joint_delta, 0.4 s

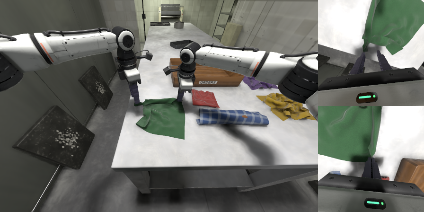R joints 96 20 -99 69 91 -79 -41, 604 -116 36, 17 0 -98, 98 1 17, 2. L joints 103 21 -101 71 102 -87 -14, 559 119 81, 3 1 -100, -89 -45 -3, 46. Torso joints 397. Base. Head 0 45. Camera 151 0 428, 71 0 -71, 0 -100 0

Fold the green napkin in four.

R500500500500500501500498 L488454486443517505641500 B500500500 E499500
